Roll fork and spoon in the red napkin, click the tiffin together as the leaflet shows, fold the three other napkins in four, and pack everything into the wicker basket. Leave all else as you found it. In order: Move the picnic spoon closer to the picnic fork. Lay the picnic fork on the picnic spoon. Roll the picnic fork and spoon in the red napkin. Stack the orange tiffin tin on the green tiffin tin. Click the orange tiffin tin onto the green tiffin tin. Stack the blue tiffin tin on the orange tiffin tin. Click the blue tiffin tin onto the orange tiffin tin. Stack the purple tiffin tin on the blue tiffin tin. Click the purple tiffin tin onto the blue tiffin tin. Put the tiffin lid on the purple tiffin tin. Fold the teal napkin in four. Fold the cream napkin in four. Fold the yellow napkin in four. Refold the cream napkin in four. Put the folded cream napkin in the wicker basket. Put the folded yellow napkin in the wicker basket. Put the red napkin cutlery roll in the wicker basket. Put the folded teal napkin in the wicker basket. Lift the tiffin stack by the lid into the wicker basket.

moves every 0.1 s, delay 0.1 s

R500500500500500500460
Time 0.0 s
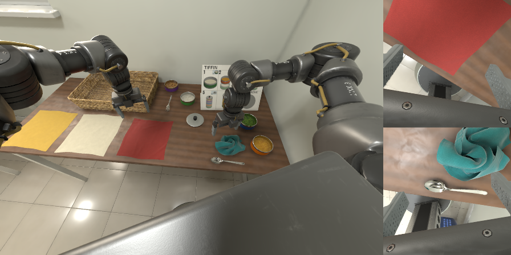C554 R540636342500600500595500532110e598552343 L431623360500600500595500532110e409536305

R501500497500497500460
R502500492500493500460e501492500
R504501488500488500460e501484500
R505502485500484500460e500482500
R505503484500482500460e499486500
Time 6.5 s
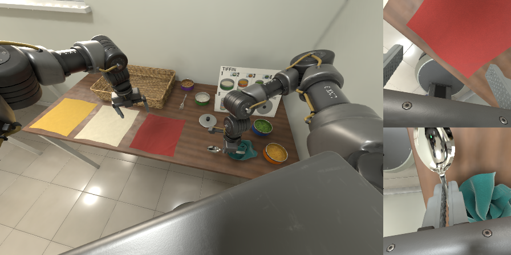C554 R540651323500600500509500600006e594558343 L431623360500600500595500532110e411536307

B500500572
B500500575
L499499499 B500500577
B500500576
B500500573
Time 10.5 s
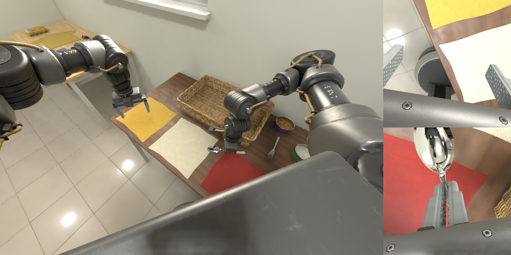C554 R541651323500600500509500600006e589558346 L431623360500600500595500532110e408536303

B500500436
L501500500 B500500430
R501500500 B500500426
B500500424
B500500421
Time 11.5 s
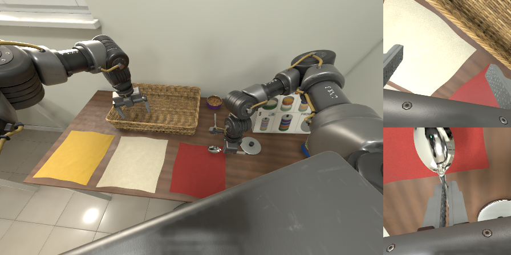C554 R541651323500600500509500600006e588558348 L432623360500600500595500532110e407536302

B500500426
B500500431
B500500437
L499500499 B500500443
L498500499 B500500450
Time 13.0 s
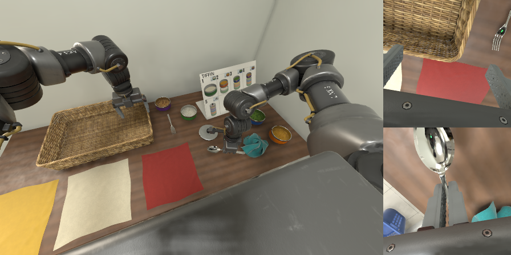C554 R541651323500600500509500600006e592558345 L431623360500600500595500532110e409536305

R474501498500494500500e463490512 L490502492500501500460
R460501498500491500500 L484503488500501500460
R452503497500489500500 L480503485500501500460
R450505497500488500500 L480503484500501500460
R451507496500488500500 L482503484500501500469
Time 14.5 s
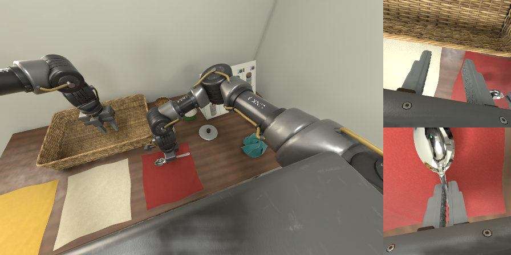C554 R469667318500600500467500594006e518570340 L403629337500600500597500526042e376536288

R483530498 L486503488500501500500
R495526500 L491501491
R501515500 L496500496
hold
R501500500500500500500
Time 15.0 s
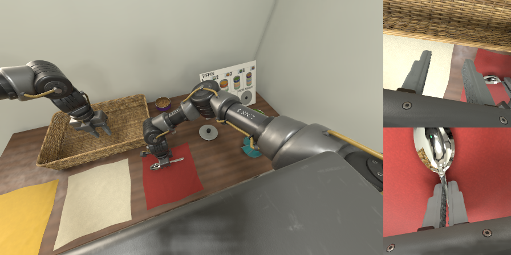C554 R465678317500600500467500594006e514578335 L399630334500600500597500525042e372537284

hold
R500499500500500500520
hold
hold
hold
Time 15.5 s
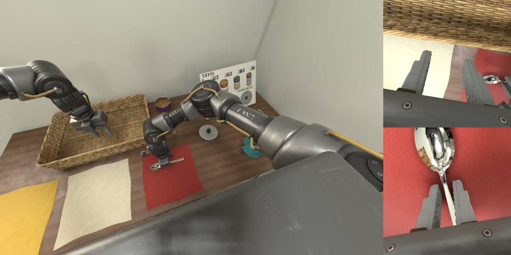C554 R465677317500600500467500594024e514578336 L399630334500600500597500525042e372537284

hold
hold
hold
R501488501
R501476501500499500500
R502473504500495500500
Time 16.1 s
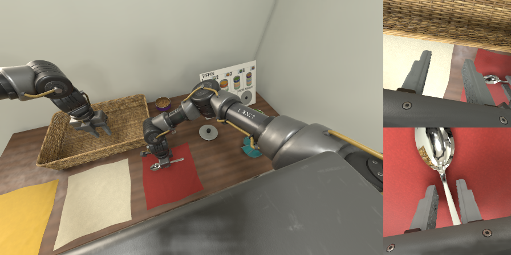C554 R465676317500600500467500594026e515577336 L399630334500600500597500525042e372537284

R502476506501491499500
R503482511502487499500
R503489515502485500500
R504493520502484500500
R506494523502483500500
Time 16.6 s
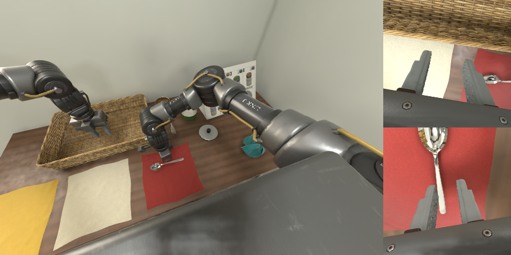C554 R466664322500600503450498587026e516567340 L399630334500600500597500525042e372537284

R506494526502482500500
R505495529502482500500
R505496530502483499500
R505497531502483499500
R504497531502483500500
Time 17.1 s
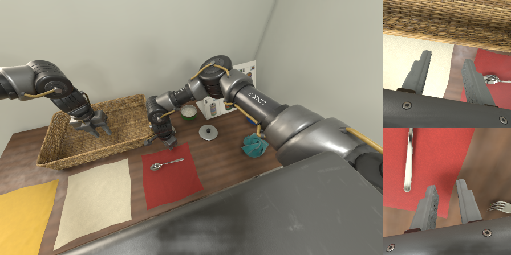C554 R469662336499600506425496566026e521561343 L399630334500600500597500525042e372537284

R504498531502483500500e505490503
R503499530503483500500e504491502
R501499528503483500500e502493501
R500500527503483500500e500496501
R499500528503483499500e497497499
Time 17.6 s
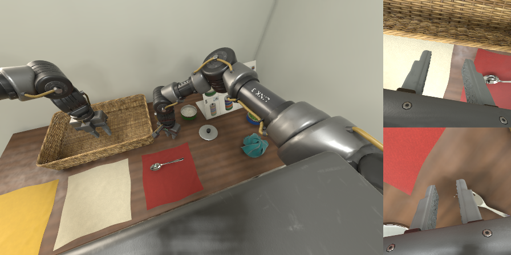C554 R471661353497600509408494538026e523557344 L399630334500600500597500525042e372537284

R498501528503483498500e493499497
R497502529503483498500
R496504530504483499500e494507497
R496505530504484499500e494512497
R496507528503484499500e492515496
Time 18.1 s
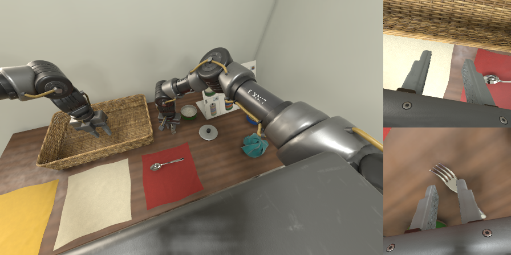C554 R469662369496599514400495507026e520557343 L399630334500600500597500525042e372537284

R495508527503483499500e491516494
R495509525504483498500e490517491
R495512521504484498500e488521490
R495518518503487499500e484527487 L500500499
R496525515502490499500e481534479
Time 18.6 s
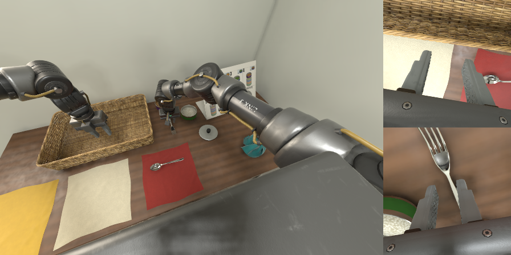C554 R467667383494598518403499476026e514567339 L399630334500600500597500525042e372537284

R497527510
R497524505501498500500
R498513502
hold
hold
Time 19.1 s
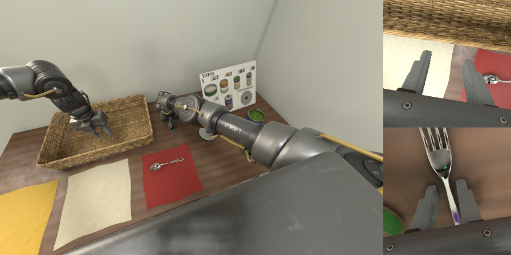C554 R465678387493598519406500466026e505584326 L399630333500600500597500525042e372536284

hold
hold
hold
R500500499500500500495
hold
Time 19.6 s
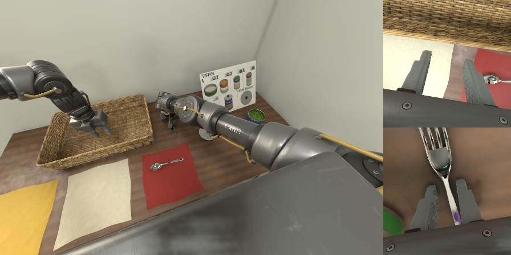C554 R465678388493598519406500467026e504584326 L399630333500600500597500525042e372537284

hold
R500500500500500500495
hold
R500500500500500500495
hold
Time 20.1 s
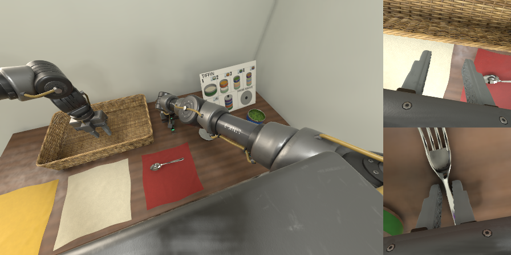C554 R465678387493598519406500466016e504584326 L399630333500600500597500525042e372537284

R500500500500500500497
hold
R500500500500500500497
hold
hold
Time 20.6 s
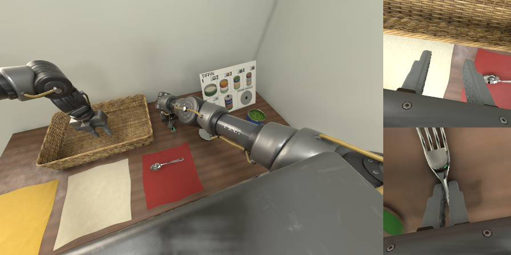C554 R465678388493598519406500467006e504585326 L399630333500600500597500525042e372537284

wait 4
R501500499
hold
hold
hold
R502488499
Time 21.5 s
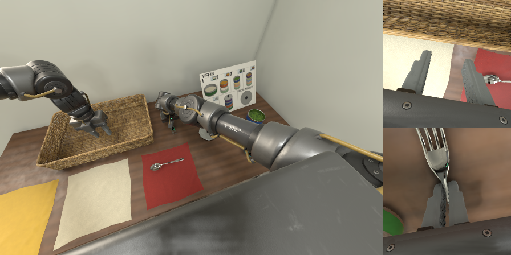C554 R465678387493598519406500466006e505584327 L399630333500600500597500525042e372537284

R502475498500501500500
R502467496500504500500
R504470490500509500500
R505477486500514500500
R505485483500517500500
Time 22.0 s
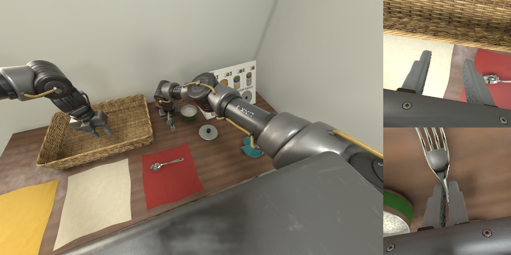C554 R467667385495598520404500473006e513570337 L399630333500600500597500525042e372536284

R506491480500518500500
R507492477499518500500
R507493474499518500500e506494505
R506494473500518500500
R505496472500518500500
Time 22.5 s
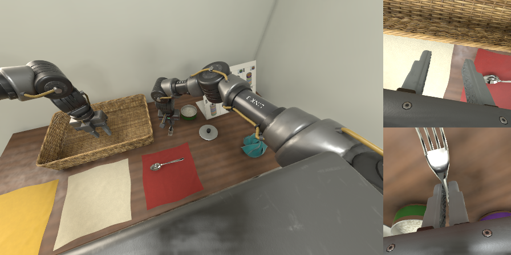C554 R470661374501598521400500506006e520565342 L399630333500600500597500525042e372536284

R505497471500519500500
R504498472500519500500
R503498472499518500500e495500498
R502499473499518499500e491495496
R500500472500518499500e487494494
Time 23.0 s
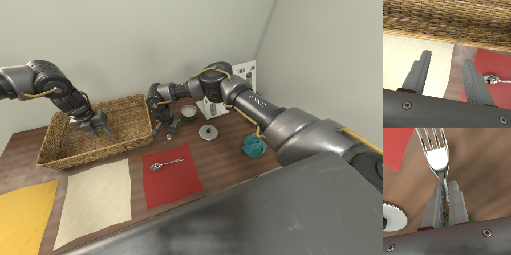C554 R472660358508598519408499539006e521566342 L399629333500600500597500525042e372536284

R499501470500518500500e485494494
R497501469500519500500e485491493
R496501468499519500500e481490491
R496501468499519500500e480490490
R495502468500518500500e483496490
